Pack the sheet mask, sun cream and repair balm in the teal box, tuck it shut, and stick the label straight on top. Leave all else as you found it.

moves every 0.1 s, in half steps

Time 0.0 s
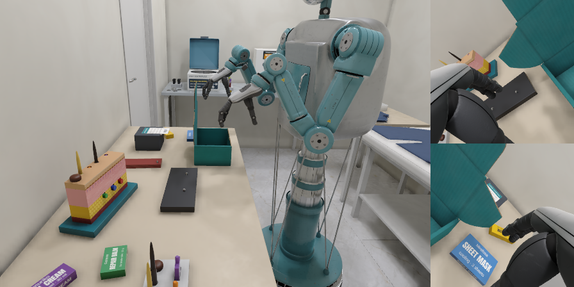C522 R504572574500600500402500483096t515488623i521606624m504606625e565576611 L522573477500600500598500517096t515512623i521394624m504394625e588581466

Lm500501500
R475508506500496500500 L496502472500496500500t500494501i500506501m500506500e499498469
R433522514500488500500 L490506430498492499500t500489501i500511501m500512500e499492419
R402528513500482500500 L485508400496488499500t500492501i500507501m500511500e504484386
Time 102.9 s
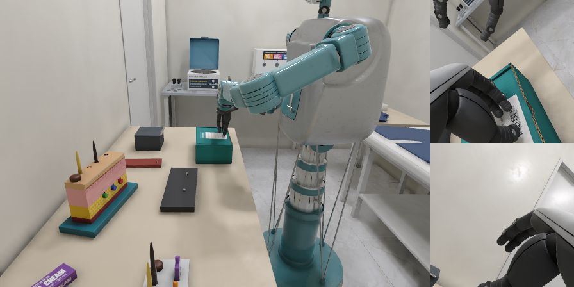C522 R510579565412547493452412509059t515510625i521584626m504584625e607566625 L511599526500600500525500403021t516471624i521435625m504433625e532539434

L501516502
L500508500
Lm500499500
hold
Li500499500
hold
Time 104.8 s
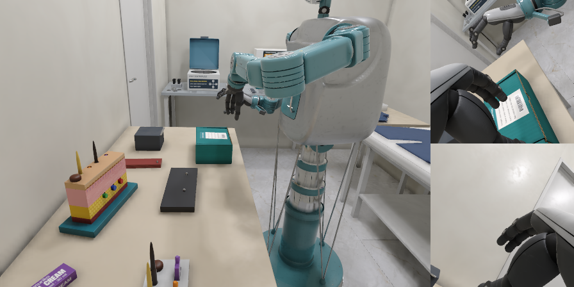C522 R510579565412547493453412509059t515510625i521584626m504584625e607566625 L520573504500600500525500403061t515491624i521415625m504415626e541523410

L505490488
hold
hold
L500500500
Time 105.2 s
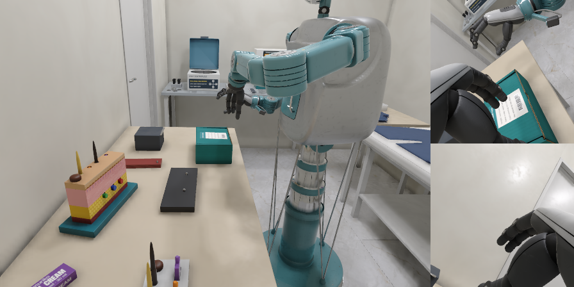C522 R510579565412547493452412509059t515510625i521584626m504584625e607566625 L520571502500600500525500403061t515491624i521415625m504415626e541522408

hold
hold
hold
hold
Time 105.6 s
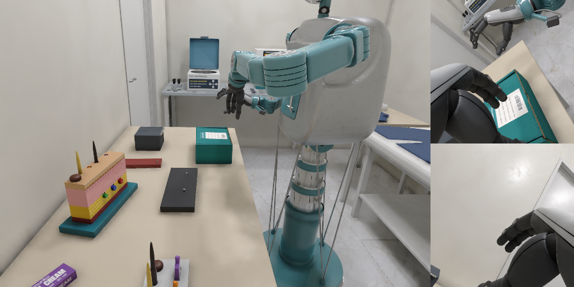C522 R510579565412547493452412509059t515510625i521584626m504584625e607566625 L520571502500600500525500403061t515491624i521415625m504415626e541522408

hold
hold
hold
hold
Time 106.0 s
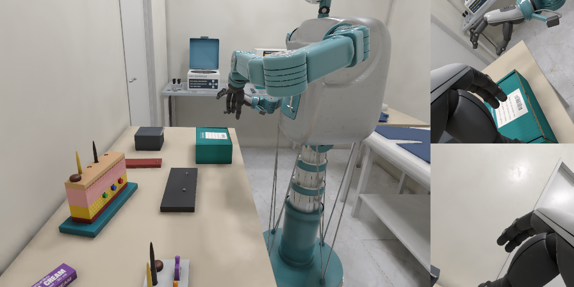C522 R510579565412547493452412509059t515510625i521584626m504584625e607566625 L520571502500600500525500403061t515491624i521415625m504415626e541522408

done
